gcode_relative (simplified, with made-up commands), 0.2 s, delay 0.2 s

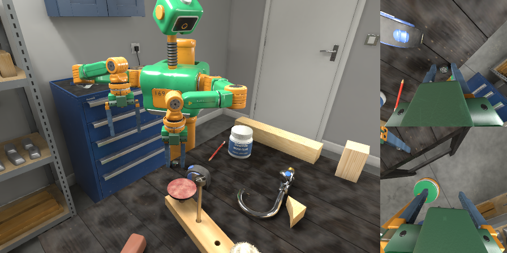R 344 -81 96, 11 7 -99, 50 -86 -1, 80. L 374 112 12, 1 0 -100, 26 -96 0, 38. Camera 971 314 473, -87 -22 -45, -25 97 1

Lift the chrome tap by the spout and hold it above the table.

T1 G91 G1 X0.0 Y0.0 Z0.0 A0.0 B0.0 C0.0 S44.0
T2 G91 G1 X-6.3 Y0.9 Z22.0 A0.0 B0.0 C0.0 S27.9
